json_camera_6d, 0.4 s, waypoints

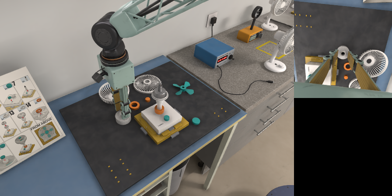R -102 46 845, 2 72 69, -54 -58 62, 44. Camera 689, -2 -72 -69
{"arm": {"position": [-0.102, 0.046, 0.845], "rotation": [-0.844, 0.383, -0.376, -0.536, -0.578, 0.615], "gripper": 0.044}}

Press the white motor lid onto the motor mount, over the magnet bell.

{"arm": {"position": [-0.102, 0.054, 0.853], "rotation": [-0.844, 0.382, -0.377, -0.536, -0.579, 0.614], "gripper": 0.044}}
